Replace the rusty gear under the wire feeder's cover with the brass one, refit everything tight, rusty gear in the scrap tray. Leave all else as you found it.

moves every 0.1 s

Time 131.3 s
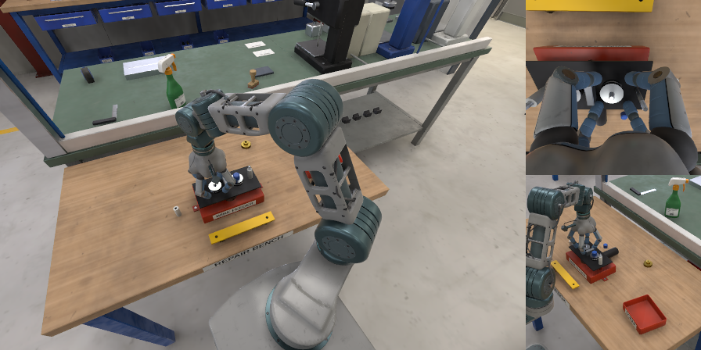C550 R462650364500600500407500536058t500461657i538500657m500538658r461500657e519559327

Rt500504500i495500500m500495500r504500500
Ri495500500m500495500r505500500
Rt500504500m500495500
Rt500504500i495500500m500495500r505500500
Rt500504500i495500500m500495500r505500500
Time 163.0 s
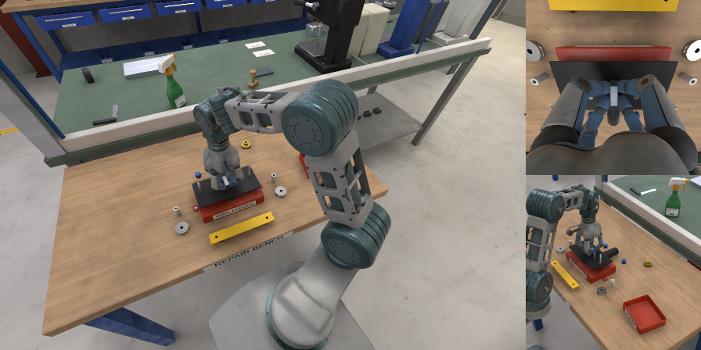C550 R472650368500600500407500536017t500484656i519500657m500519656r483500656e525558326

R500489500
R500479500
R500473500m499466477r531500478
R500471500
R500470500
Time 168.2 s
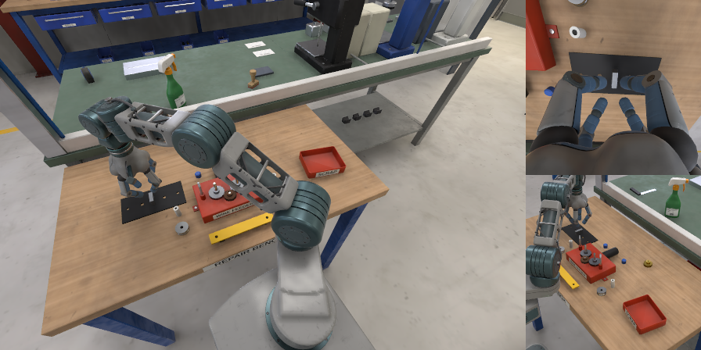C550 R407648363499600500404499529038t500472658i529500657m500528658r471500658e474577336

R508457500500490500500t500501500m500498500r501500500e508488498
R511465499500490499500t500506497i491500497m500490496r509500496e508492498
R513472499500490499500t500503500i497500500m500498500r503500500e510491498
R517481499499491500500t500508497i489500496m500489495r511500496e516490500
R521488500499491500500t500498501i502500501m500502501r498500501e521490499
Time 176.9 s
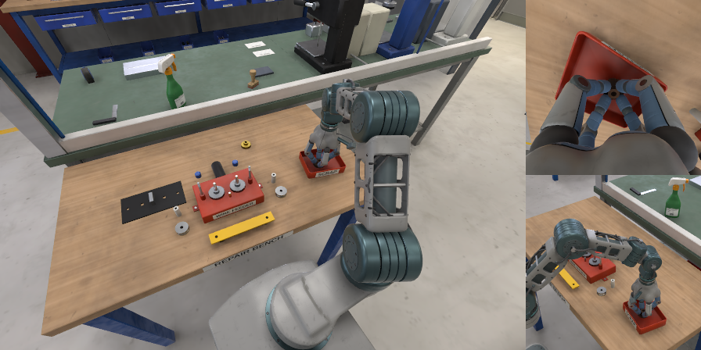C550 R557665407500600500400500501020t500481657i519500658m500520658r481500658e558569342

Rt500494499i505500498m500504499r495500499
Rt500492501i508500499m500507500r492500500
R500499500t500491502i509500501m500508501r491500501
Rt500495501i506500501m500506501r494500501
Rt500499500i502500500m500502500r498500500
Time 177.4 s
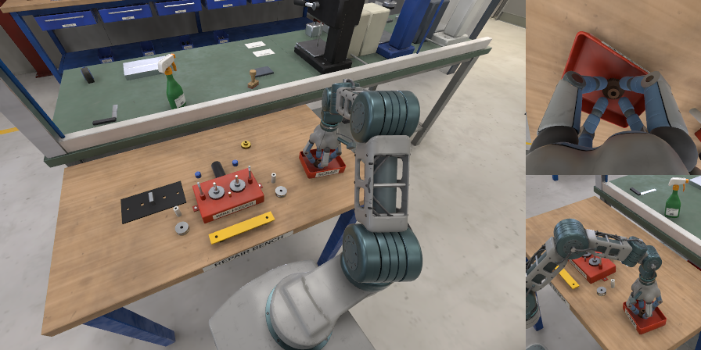C550 R557665407500600500400500501035t500473658i527500657m500527657r473500657e558569342

hold
R500499500i499500500r501500500
hold
R500498500
hold
hold
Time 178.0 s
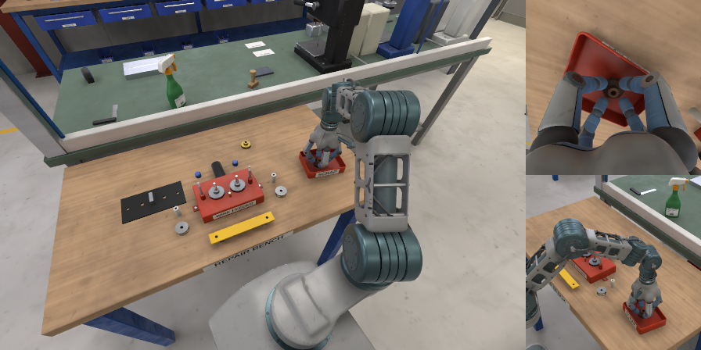C550 R557664407500600500400500501035t500473657i527500657m500527657r473500657e558569342

hold
R500490500
R499479500
R496476502
R491480504
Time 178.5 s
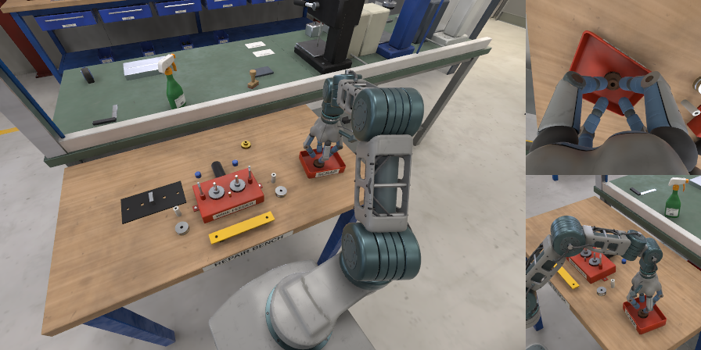C550 R556658407500600500400500501035t500473657i527500657m500527657r473500657e558566340

R481486507500500500500
R470490510
R459495514
R453498517
R451500518
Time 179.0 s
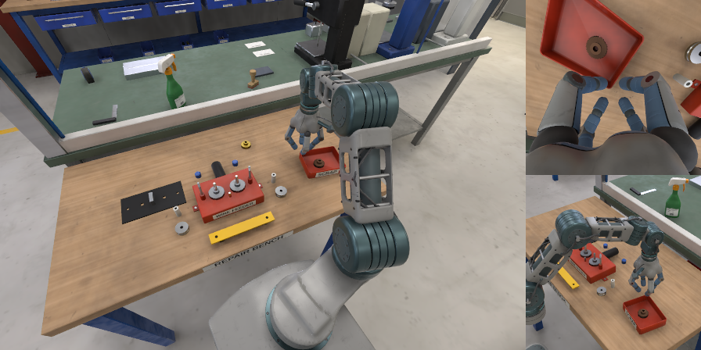C550 R536653414500600500400500501035t500473657i527500657m500527657r473500657e549567345

R450500518e474512519
R450501519
R450502518
R450502518
R450502518
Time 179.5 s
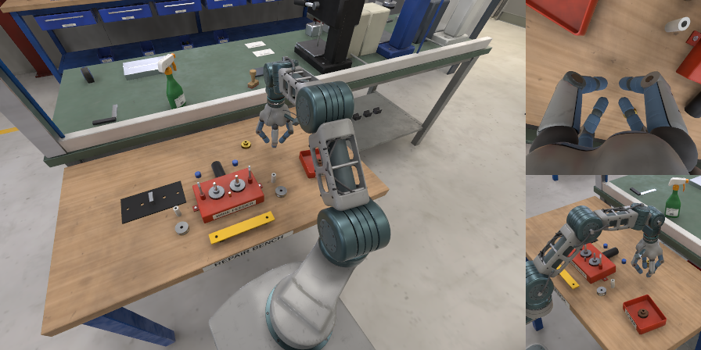C550 R510653424500600499400500501035t500473657i527500657m500527657r473500657e534573356

R450503519
R451504518
R455506516
R462507514
R473509510
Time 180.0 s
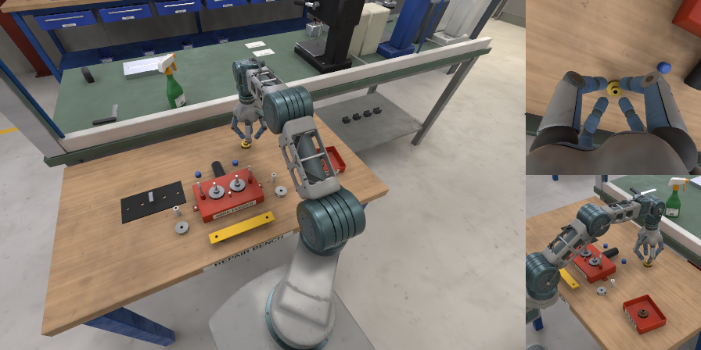C550 R486656432500600499400501501035t500473657i527500657m500527657r473500657e516582366

R482510507
R492506503
R497502501
hold
hold
hold
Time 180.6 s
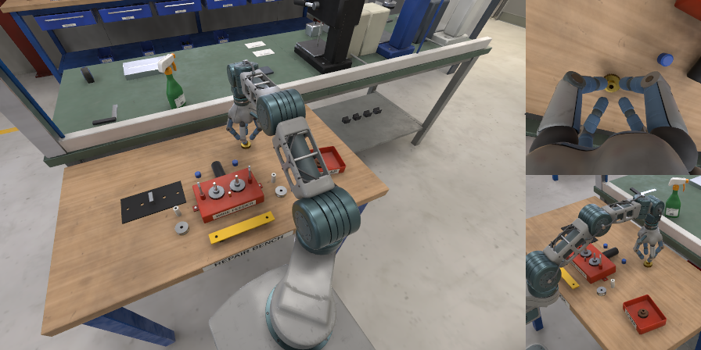C550 R483659433500600500400500501035t500473657i527500657m500527657r473500657e512584368

R501508502
R501516504e501511504
R501519504
R501515502
R500508500
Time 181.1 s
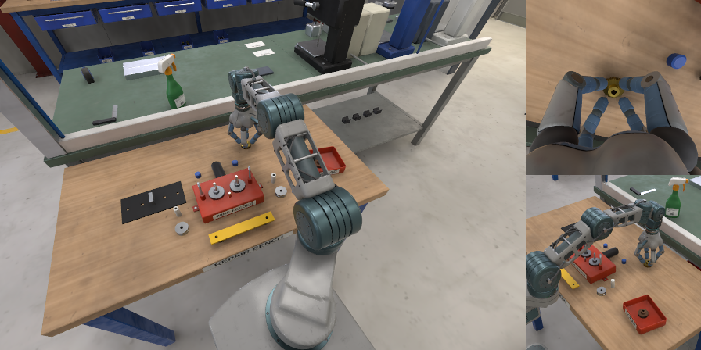C550 R483666435500600500400500501035t500473657i527500657m500527657r473500657e512589370

hold
hold
Rt500504500i496500500m500496500r505500500
hold
Rt500504500i496500500r505500500
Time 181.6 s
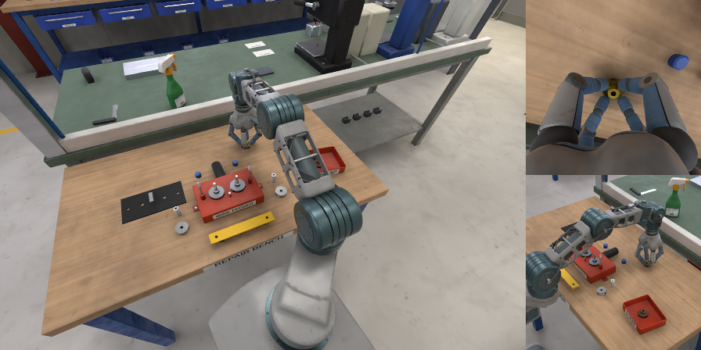C550 R483666434500600500400500501029t500476657i524500657m500524657r477500657e512589370

Rt500505500i496500500m500496500r505500500
Ri496500500m500496500r505500500
Rt500505500i496500500m500496500r505500500
Rt500505500i496500500m500496500r505500500
Rt500499500i501500500m500496500r501500500
Rt500506497i491500496m500492496r510500495
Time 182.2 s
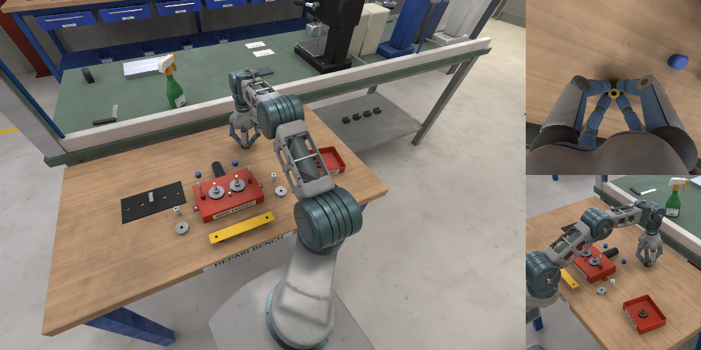C550 R483666434500600500400500501020t500481658i520500658m500520658r481500658e512589370

Rt500518490i473500484m500474485r527500483
Rt500528482i459500470m500461470r541500468
Rt500531479i455500465m500457465r545500463
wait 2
R500491499
R500481498
R499473496500498500500
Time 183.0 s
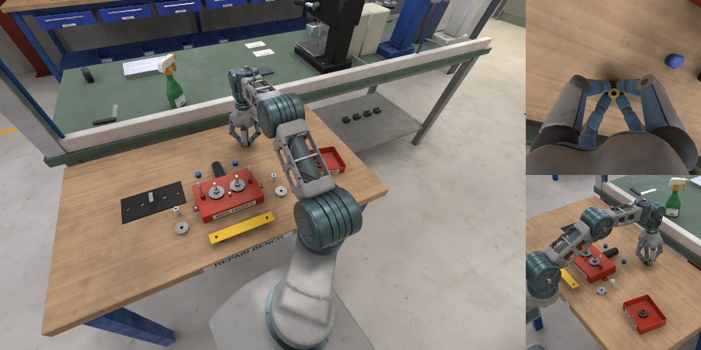C550 R483663434500600500400500501020t500481657i520500658m500520658r482500658e512587369

R499472493500496500500
R499474489500494500500
R499477486500494500500
R498479483500495500500
R497481480500495500500
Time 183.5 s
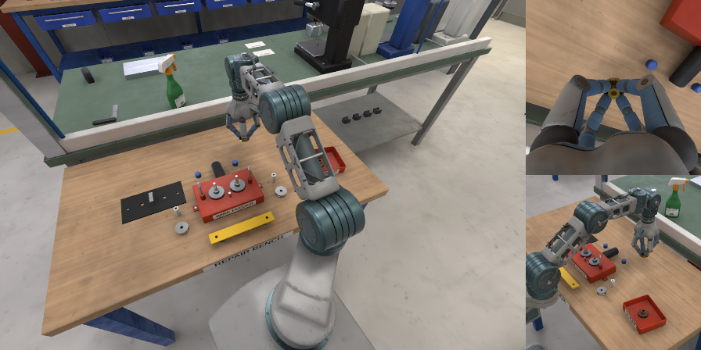C550 R483650428500600500400500492020t500481657i520500658m500520658r482500658e514579363

R497482476500495500500
R497483473500495500500
R496485470499494500500e509486479
R495487467499494500500e510487477
R495488462499495500500
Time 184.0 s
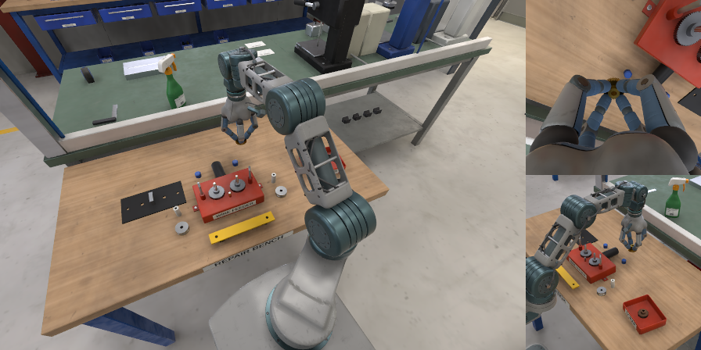C550 R481642413500600500402500482020t500481657i520500658m500520658r482500658e518570352

R495489458500495500500
R495491455499495500500
R494493454499495500500
R494495453499495500500
R494497451499494500500
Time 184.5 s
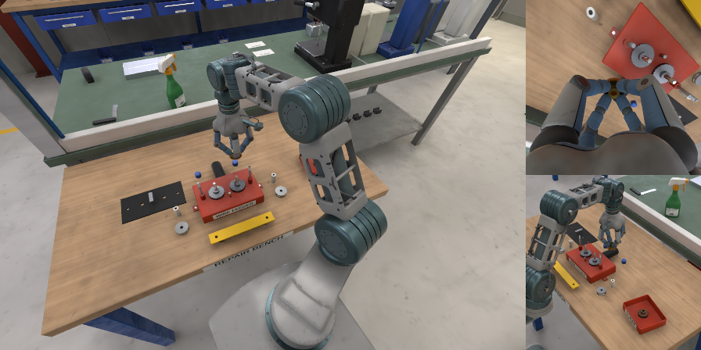C550 R478638389500600501404500473020t500481657i520500658m500520658r482500658e525560335

R494498452499494500500
R494500454499495500500
R495504461499495500500
R496508468500495500500
R497514476500494500500
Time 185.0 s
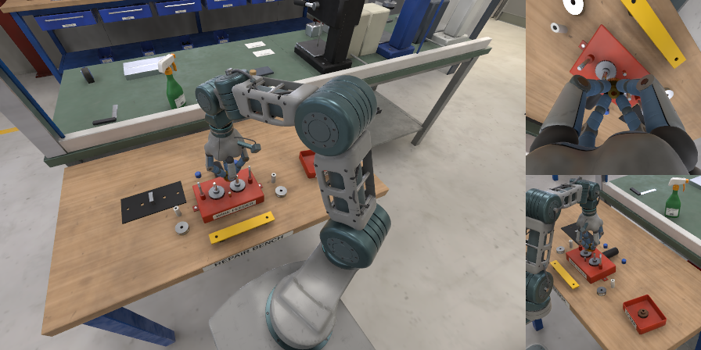C550 R475638368500600500406500465020t500481657i520500658m500520658r482500658e530555323

R498519482499495500500
R499521489499497500500
R499520495
R500512498
hold
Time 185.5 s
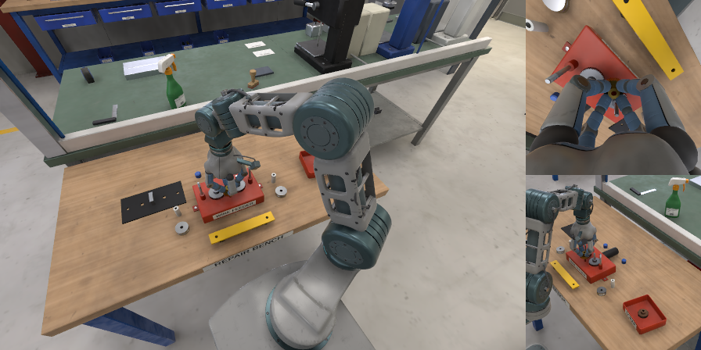C550 R474648361500600500409500459020t500481657i520500658m500520658r482500658e528556322

hold
hold
R499501502
R499503502
R499506501e498504501
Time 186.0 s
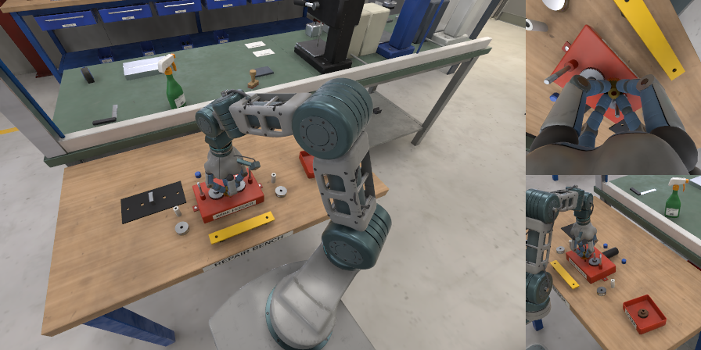C550 R474649362500600500409500459020t500481657i520500658m500520658r482500658e528556323

R500508500e499504500
Re499503500
hold
hold
R500504500
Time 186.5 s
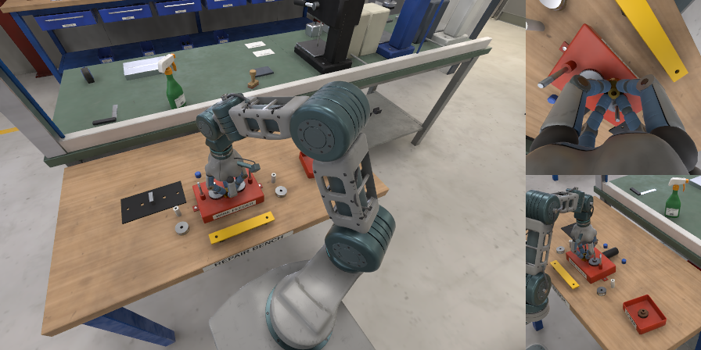C550 R474652362500600500409500459020t500481657i520500658m500520658r482500658e527557323

R500508500
R500510501
R500509500
R500509500
R500509500
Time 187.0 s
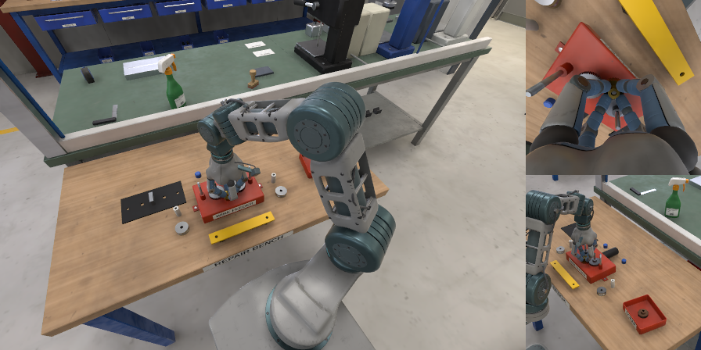C550 R474656362500600500409500459020t500481657i520500658m500520658r482500658e526558324

R499513501
R499516501
R500516500
R500516500
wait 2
R500512500
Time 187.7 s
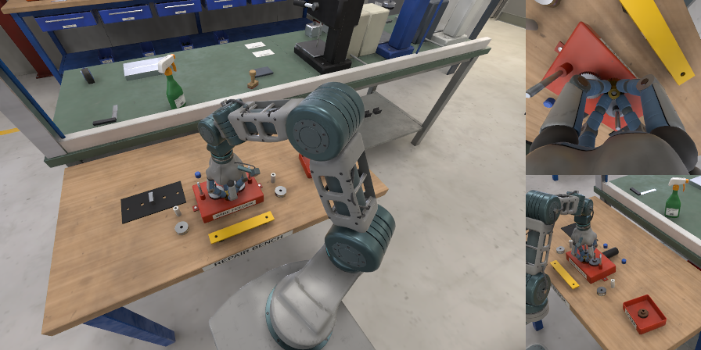C550 R474656362499600500409500459020t500481657i520500658m500520658r482500658e526558325

R500508500
R500505500
R500503500
R500501500
Ri456500465m500457466r544500464
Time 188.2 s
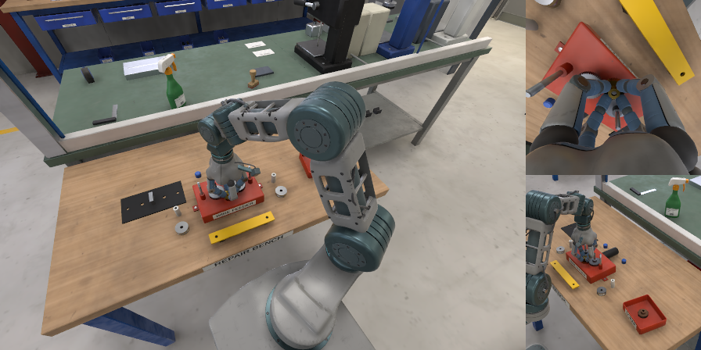C550 R474656362500600500409500459020t500481657i520500658m500520658r482500658e526558324

R499500500t500523486i465500476m500466476r534500475
Rt500507495i486500492m500487492r512500492
Rt500495500i503500499m500504499r495500499
Rt500493501i506500500m500506500r492500500
Rt500492501i506500500m500507500r491500500
Rm500505501r494500501
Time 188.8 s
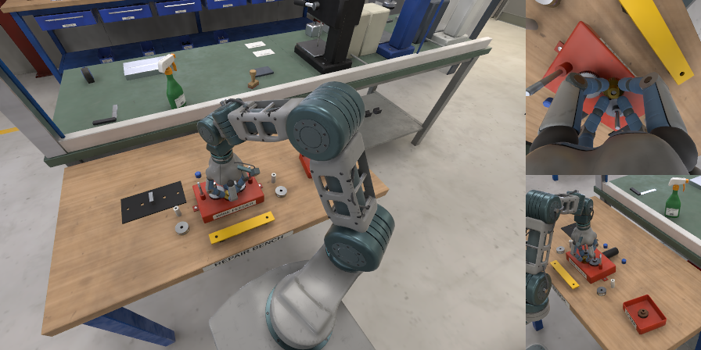C550 R474656362500600500409500459029t500476657i525500657m500524657r475500657e526558324

Ri501500500m500505501
Rt500497501m500502501
R501500500r501500500
Rr501500500
R500500500t500499501
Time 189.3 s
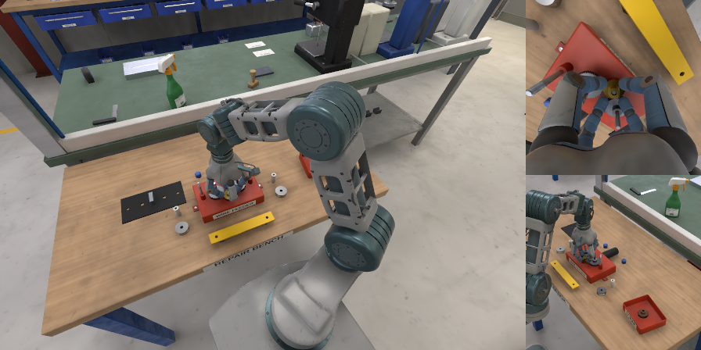C550 R474655362500600500409500459035t500473658i526500657m500527658r474500657e526558324

R500499500
Rt500501500
Rm500499500
Rt500502499
hold
R500498500
R500488500
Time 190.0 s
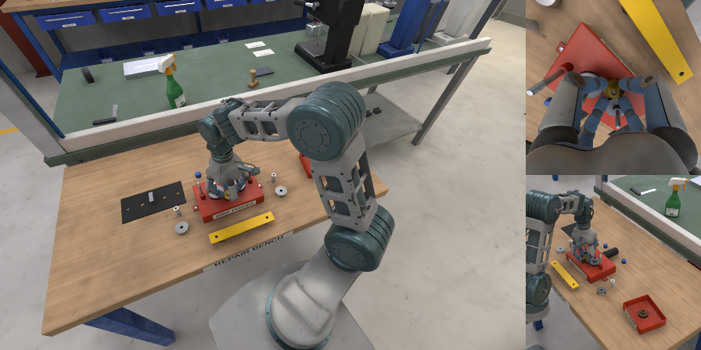C550 R474655362500600500409500459033t500474657i526500657m500526658r474500657e527558324

R499476500t500497500i504500500m500504500r496500500
R497468500500504500500
R494465501500507500500m500503500
R489467501500508500500
R485472500500509499500
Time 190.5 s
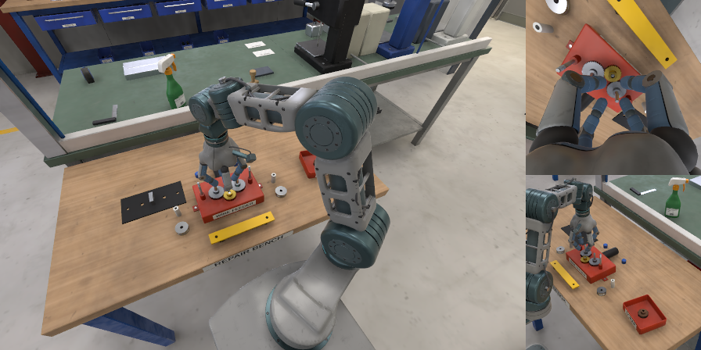C550 R471639362499600500406500467039t500471657i529500657m500529658r471500657e529555322

R480479500499509499500
R475486500499509500500
R469493501500509500500
R463497501500509500500
R455501501500508500500e465513514
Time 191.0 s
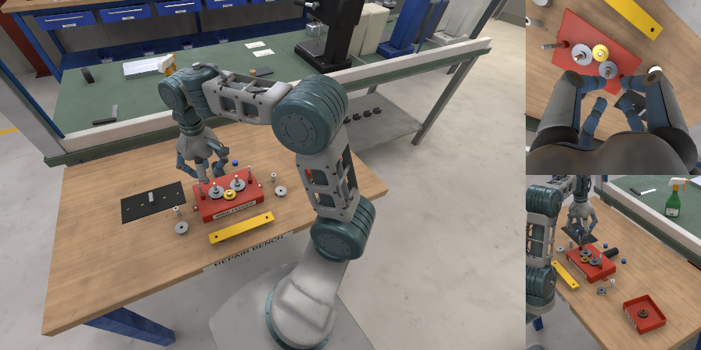C550 R459632362500600500402500481039t500471657i530500657m500529658r471500657e518557326

R450503502500508500500e460516514
R450505501501509500500e457516512
R452507501501509501500
R456509501500509501500
R460510501500508501500
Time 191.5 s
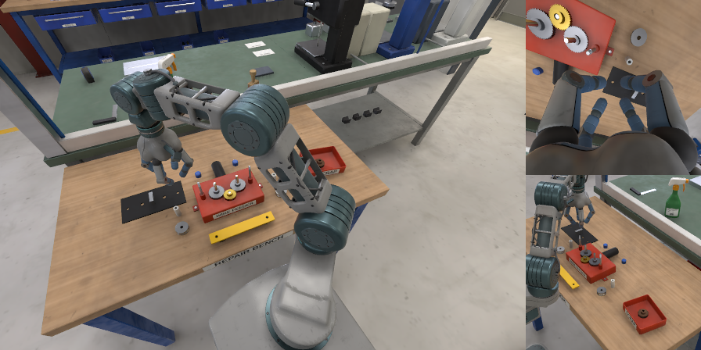C550 R432635363500600500400500499039t500471657i530500657m500529658r471500657e497565333

R463512501500508501500
R466514501501509500500
R470516501501509500500
R473518500500509501500
R477520500500509501500
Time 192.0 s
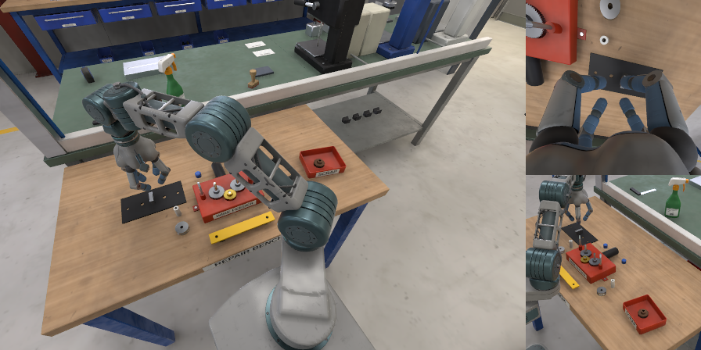C550 R414642363501600500401501516039t500471657i530500657m500529658r471500657e480572336

R481522501500508501500
R485524500501508500500
R490525500501509500500
R494525500500509501500e494513503
R497522501500508501500
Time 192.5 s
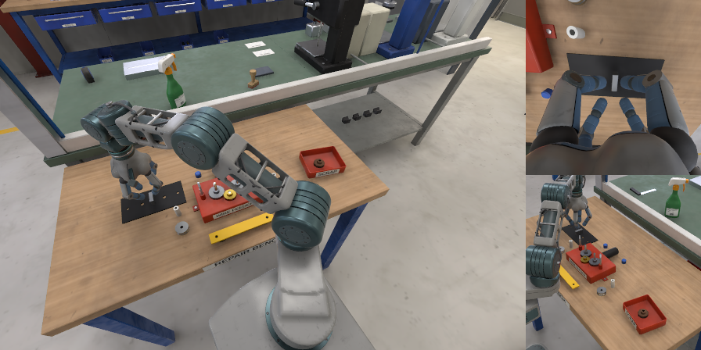C550 R407654363501600500405501530039t500471657i530500657m500529658r471500657e473579337

R499513501500505501500
hold
R500500500500500500500
hold
hold
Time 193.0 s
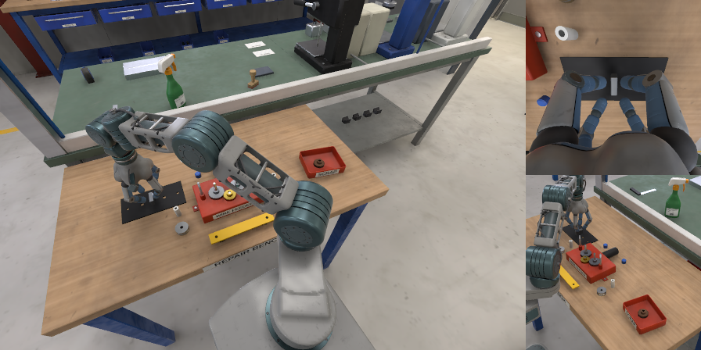C550 R406659363500600500407500536039t500471657i530500657m500529658r471500657e472581337

hold
R500508500
R500517500
R500519500
R500515500
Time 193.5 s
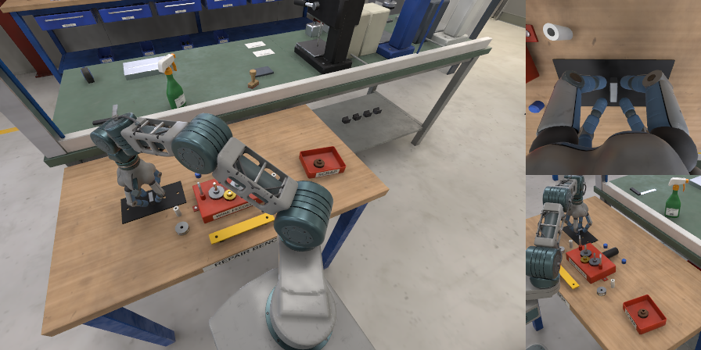C550 R406664363500600500406500535039t500471657i530500657m500529658r471500657e472582338

R500508500
R500503500
hold
Rt500505500i496500500m500495500r505500500
hold
Ri496500500m500495500r505500500
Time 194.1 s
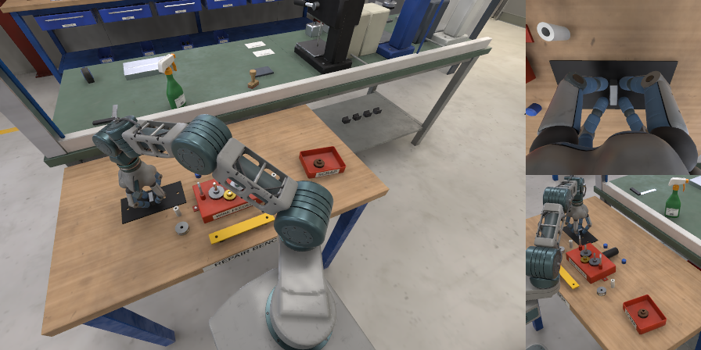C550 R406667363500600500406500535031t500475657i527500657m500526658r474500657e471583338

Rt500505500i495500500m500494500r505500500
Rt500505500m500495500r505500500
Rt500505500i496500500m500495500r505500500
Rt500505500i495500500m500499500r505500500
Rt500499500r505500500
Rt500504498i494500497m500491496r507500497
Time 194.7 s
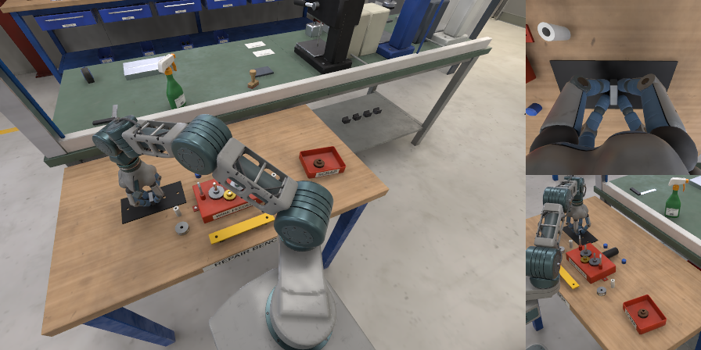C550 R406666363500600500406500535024t500480658i522500658m500522658r480500658e471583338

Rt500513493i481500490m500477488r520500489
Rt500522487i469500480m500466479r531500479
Rt500523486i466500477m500464476r534500476
hold
Ri468500479
Rt500521488
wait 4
R500498500
hold
hold
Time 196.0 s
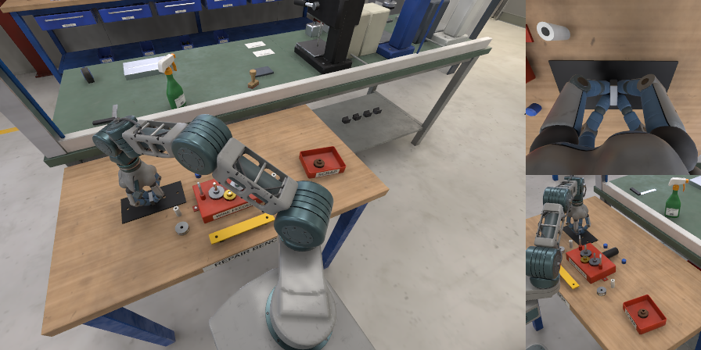C550 R406667363500600500406500535017t500483656i519500656m500519657r483500657e471583338

hold
R501488500
R501476500
R501461500
R503452500
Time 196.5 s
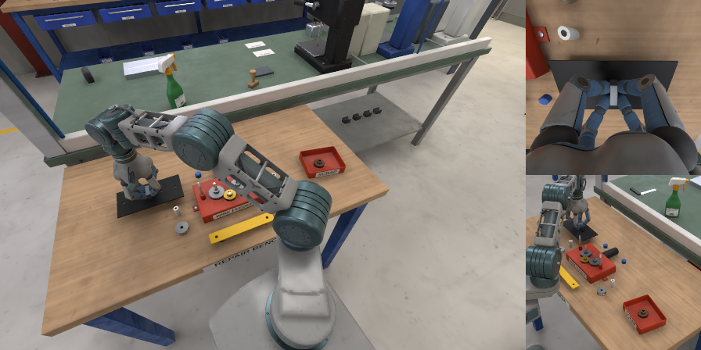C550 R407655363500600500406500535017t500483656i519500656m500519657r483500657e473579337

R506451500e507486498
R509455501
R511462501
R513468501
R517476500
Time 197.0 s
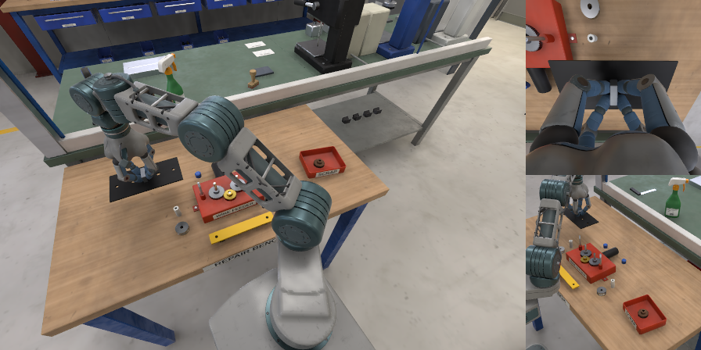C550 R412634364500600500406500535017t500483656i519500656m500519657r483500657e478572336

R520482501
R525490501
R531495502
R541497503
R550498504
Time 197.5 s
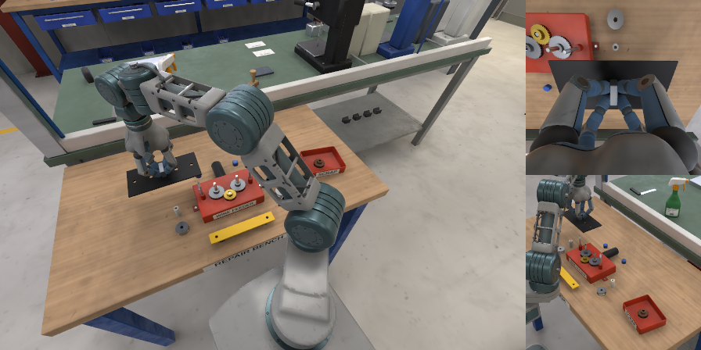C550 R429631365500600500406500535017t500483656i519500656m500519657r483500657e492565334

R555499504
R556499503
R555498503e545490489
R555498503
R554499503
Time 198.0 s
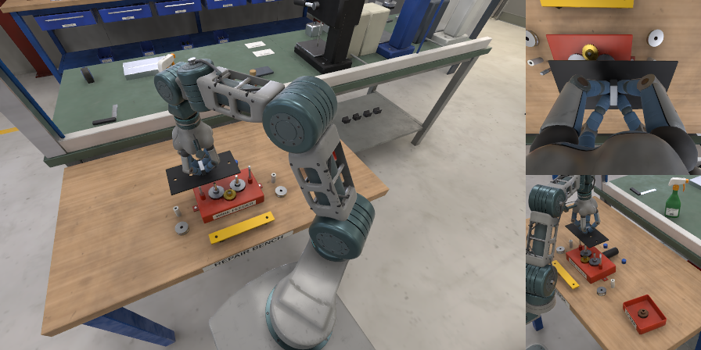C550 R459631367500600500406500535017t500483656i519500656m500519657r483500657e517558328

R548500503
R533504502
R518507501
R507505501
hold
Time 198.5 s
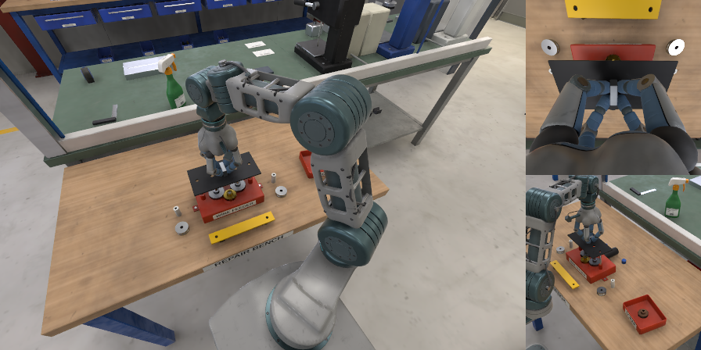C550 R471633368500600500406500535017t500483656i519500656m500519657r483500657e528555324

R500499500
hold
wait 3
Rt500520489i468500478
R500500500
hold
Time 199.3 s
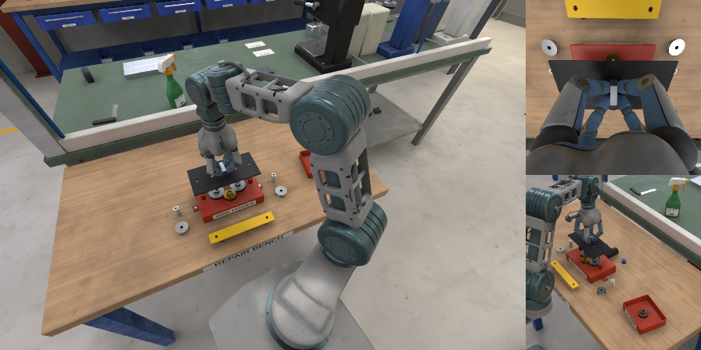C550 R471633368500600500406500535017t500483656i519500656m500518657r483500657e527555324

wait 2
R501500500
R501502500
R501506500
R500509499
R500506499
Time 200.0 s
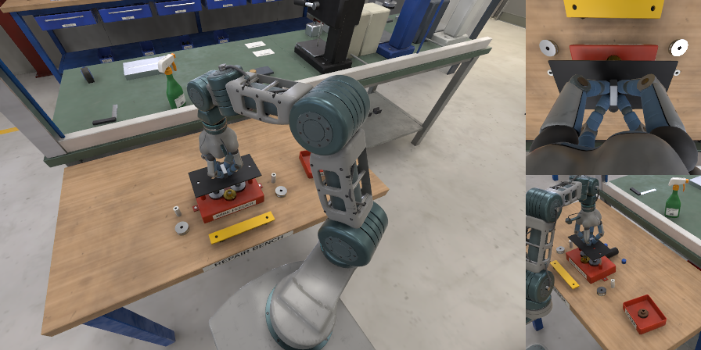C550 R472636368500600500406500535017t500483656i519500656m500518657r483500657e527556325

hold
hold
R500505500
R500512500
R500515500
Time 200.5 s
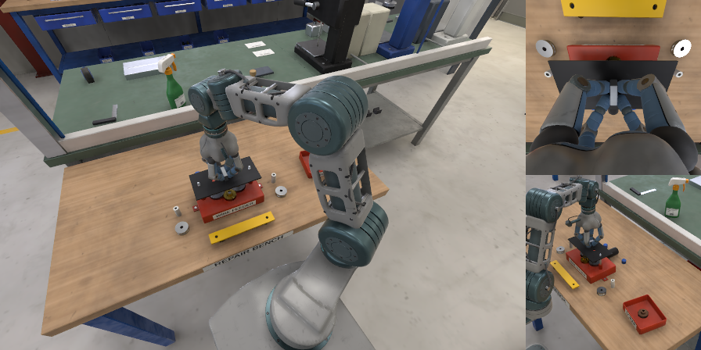C550 R471639368500600500406500535017t500483656i519500656m500519657r483500657e527556325

R501513500
R501508500
hold
hold
hold
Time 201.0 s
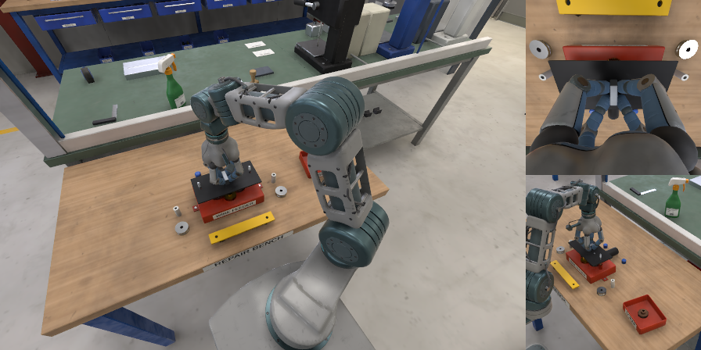C550 R472644368500600500406500535017t500483656i519500656m500519657r483500657e526557326

R500506500
R500513500
R500515500
R500512500t500515492i475500484m500473483r526500483
R500506499t500505498i491500496m500490496r509500496
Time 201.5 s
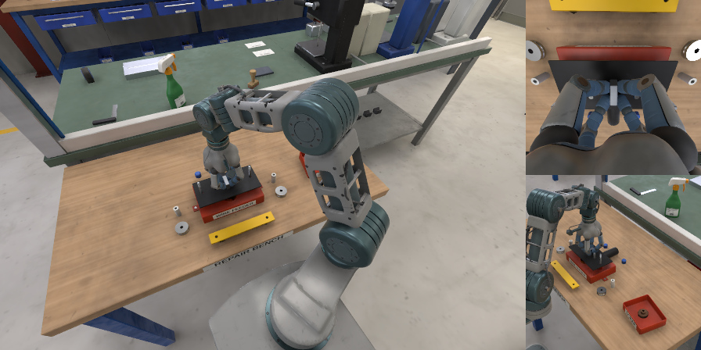C550 R472650368500600500406500535017t500483656i519500656m500519657r482500657e525558327

Rt500499500i501500500m500501500r499500500
Rt500497500i503500500m500503500r497500500
R500500500t500495500i505500500m500505500r495500500
Rt500491500i508500500m500509500r491500500
Rt500490501i510500501m500509500r490500500
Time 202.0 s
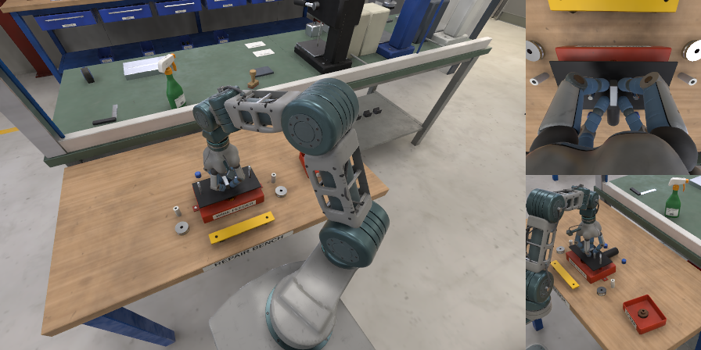C550 R471650368500600500406500535028t500477656i524500657m500524657r477500657e524558327

Rt500494501i505500501r493500500
Rt500498501m500502500r498500501
Rt500501500i499500500m500499500
Rt500501500r501500500
Rm500499500
hold
R501498500
R500488500
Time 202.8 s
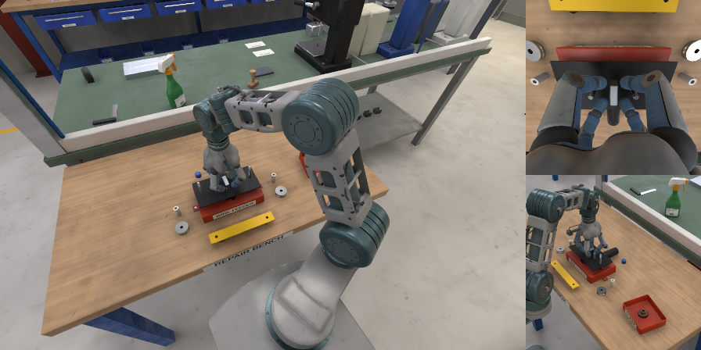C550 R472649368500600500406500535038t500472657i529500657m500529657r472500657e525558327

R501477500t500494500i506500500m500506500r493500500
R503471501t500490500i509500500m500510500r490500500
R508472501i509500500
R515477501
R523483502
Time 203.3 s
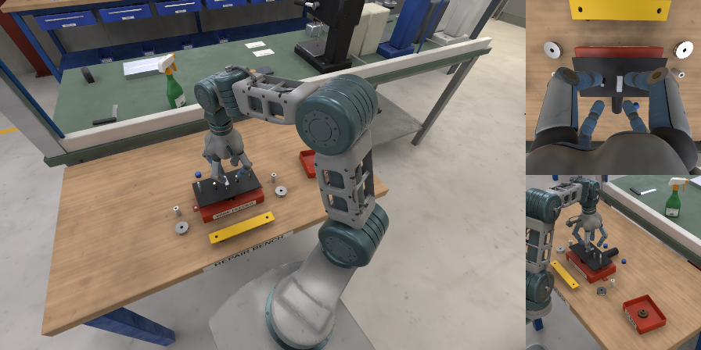C550 R475637368500600500406500535057t500462657i538500657m500538657r463500657e530555324

R532489503
R539492503
R546495504
R552498505
R553500505
